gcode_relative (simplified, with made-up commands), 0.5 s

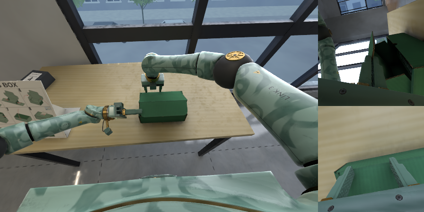R 588 2 879, 21 1 -98, 1 -100 0, 70. L 413 68 927, 0 -100 0, 40 0 -91, 2. Base. Camera 136 -4 1366, 57 -3 -82, -6 -100 0

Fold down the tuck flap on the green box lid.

T1 G91 G1 X0.0 Y0.0 Z0.0 A0.0 B0.0 C0.0 S70.2
T2 G91 G1 X19.9 Y-0.1 Z-20.1 A0.1 B-43.9 C0.1 S0.0
